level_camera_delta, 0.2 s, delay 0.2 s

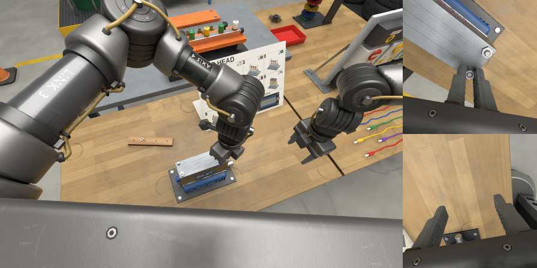R 327 579 265, -1 100 0, 35 1 -94, 68. L 79 584 244, 0 100 0, 72 0 69, 12. Base. Head 3 60. Camera 763, 0 87 50, 100 0 0

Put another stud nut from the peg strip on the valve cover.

R500500500 L499500498500614500488 B500500500
